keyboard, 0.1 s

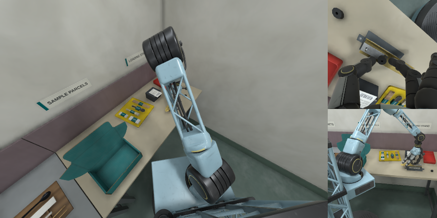R 102 740 732, -1 100 0, -10 0 -99, 34, tips 0 -30 176, 30 125 157, 0 27 179, -30 124 157. Camera 819, 0 77 64, 100 0 0

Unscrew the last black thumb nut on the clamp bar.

> x1
